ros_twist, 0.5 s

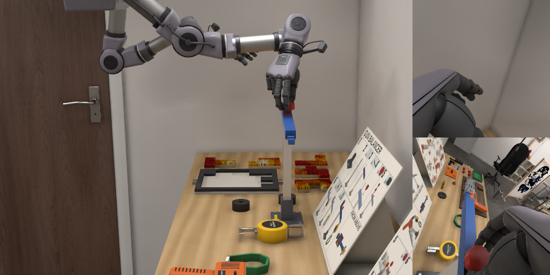R 570 -291 341, -1 1 -100, -41 -91 -1, 33, tips 15 22 124, 23 71 125, 5 70 125, -12 43 56, -28 40 51. L 465 261 414, 81 -13 -58, -31 -93 -22, 96, tips 15 12 123, 26 -105 124, 5 -106 125, -16 -106 122, -40 -102 103. Base. Camera 479 -2003 650, -8 97 -23, 100 7 -3

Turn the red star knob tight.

right_twist: {linear: {x: 0.002, y: 0.003, z: 0.000}, angular: {x: 0.01, y: -0.01, z: 1.48}}
right_gripper: {position: 0.040}
right_thumb: {thumb_x: 0.000, thumb_y: -0.018, thumb_z: 0.002}
right_index: {index_x: 0.000, index_y: 0.014, index_z: 0.002}
right_middle: {middle_x: 0.000, middle_y: 0.013, middle_z: 0.002}
right_ring: {ring_x: 0.000, ring_y: 0.000, ring_z: 0.000}
right_little: {little_x: 0.000, little_y: 0.000, little_z: 0.000}
left_twist: {linear: {x: 0.000, y: 0.000, z: 0.000}, angular: {x: 0.00, y: 0.00, z: 0.00}}
left_gripper: {position: 0.096}
left_thumb: {thumb_x: 0.000, thumb_y: 0.000, thumb_z: 0.000}
left_index: {index_x: 0.000, index_y: 0.000, index_z: 0.000}
left_middle: {middle_x: 0.000, middle_y: 0.000, middle_z: 0.000}
left_ring: {ring_x: 0.000, ring_y: 0.000, ring_z: 0.000}
left_little: {little_x: 0.000, little_y: 0.000, little_z: 0.000}
cmd_vel: {linear: {x: 0.000, y: 0.000}, angular: {z: 0.000}}
